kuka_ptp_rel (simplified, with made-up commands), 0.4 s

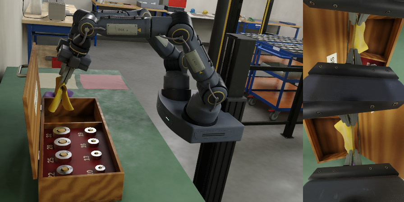R joints -30 59 -1 40 -20 69 -59, 658 73 226, 34 15 -93, 94 -1 34, 5. L joints -5 41 8 60 -21 63 -79, 659 162 226, 34 -15 -93, -94 1 -34, 2. Torso joints 515. Base. Camera 723 1292 616, -32 -87 -37, -95 30 12

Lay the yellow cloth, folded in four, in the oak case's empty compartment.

R: PTP_REL {A1 0.06, A2 -1.08, A3 -1.07, A4 7.32, A5 -1.50, A6 -8.48, A7 1.82}
R: GRIP(6.4)
L: PTP_REL {A1 1.06, A2 -0.35, A3 -0.41, A4 5.80, A5 -1.00, A6 -8.09, A7 0.55}
L: GRIP(5.0)
